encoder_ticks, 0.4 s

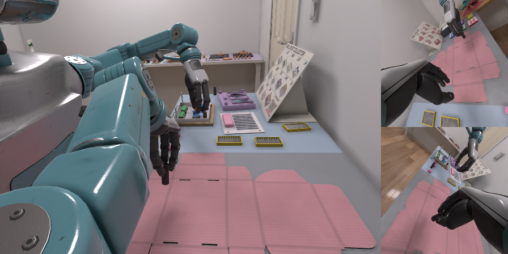R joints 104 22 -79 125 76 -68 32, 387 47 135, 0 -1 -100, 30 95 -1, 8, tips 15 33 124, 24 56 125, 6 56 126. L joints 83 90 -53 119 116 -71 -30, 431 335 167, 0 0 -100, -51 86 0, 26, tips 15 -26 125, 23 -67 126, 6 -68 126. Torso joints 169. Base. Camera 510 -414 418, -13 91 -39, 99 11 -6
3226,2303,1153,3469,2914,1272,2416,8,15,33,124,24,56,125,6,56,126,2998,3069,1448,3399,3365,1239,1703,26,15,-26,125,23,-67,126,6,-68,126,169,0,0,2048

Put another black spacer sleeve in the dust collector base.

3250,2109,1138,3324,2897,1276,2437,0,16,40,122,23,52,124,6,54,125,2997,3069,1448,3399,3366,1240,1703,26,15,-26,125,23,-67,126,6,-68,126,169,0,0,2048
